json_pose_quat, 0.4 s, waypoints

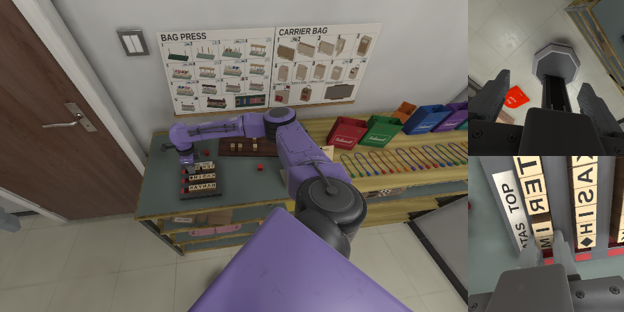R 546 -251 50, -1 0 -100, -78 63 0, 21. L 427 176 406, 0 0 -100, 0 -100 0, 94. Head -46 51. Camera 103 -55 692, 44 -45 -78, -72 -69 0
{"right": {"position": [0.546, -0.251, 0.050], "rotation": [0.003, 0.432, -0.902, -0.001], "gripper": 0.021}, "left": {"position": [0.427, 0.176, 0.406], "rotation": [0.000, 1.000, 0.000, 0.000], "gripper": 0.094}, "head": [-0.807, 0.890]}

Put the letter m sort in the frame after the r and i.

{"right": {"position": [0.540, -0.259, 0.050], "rotation": [0.000, 0.431, -0.902, -0.002], "gripper": 0.000}, "left": {"position": [0.427, 0.177, 0.406], "rotation": [0.000, 1.000, 0.002, 0.000]}}
